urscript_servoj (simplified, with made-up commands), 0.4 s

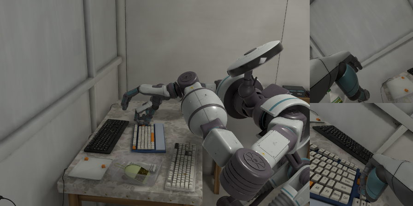R joints -23 63 57 123 56 -62 35, 505 -632 30, 1 1 -100, 93 -36 0, 0, tips 24 49 132, 28 63 133, 9 54 84. L joints 127 43 -66 133 44 -80 67, 676 -1 384, 49 -19 -85, -80 30 -52, 77, tips 21 -9 153, 30 -107 154, 6 -107 154. Torso joints 290. Base. Camera 925 1209 873, -25 -91 -34, -97 26 1
right: servoj([-0.3964, 1.1068, 0.9892, 2.1398, 0.9809, -1.0772, 0.6158])
right: rq_move(255)
right: set_thumb([0.024, 0.049, 0.132])
right: set_index([0.028, 0.063, 0.133])
right: set_middle([0.009, 0.054, 0.084])
left: servoj([2.2163, 0.7489, -1.1524, 2.3130, 0.7739, -1.4020, 1.1685])
left: rq_move(89)
left: set_thumb([0.021, -0.009, 0.153])
left: set_index([0.030, -0.107, 0.154])
left: set_middle([0.006, -0.107, 0.154])
set_torso([0.290])
set_base([0.000, 0.000, 0.0000])

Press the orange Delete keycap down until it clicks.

right: servoj([-0.3881, 1.1091, 0.9990, 2.1638, 0.9842, -1.0725, 0.5902])
right: set_thumb([0.025, 0.047, 0.131])
right: set_index([0.028, 0.068, 0.133])
right: set_middle([0.009, 0.054, 0.087])
left: servoj([2.2173, 0.7509, -1.1507, 2.3145, 0.7756, -1.4021, 1.1683])
left: rq_move(88)
left: set_thumb([0.022, -0.009, 0.153])
set_base([0.000, 0.000, 0.0002])
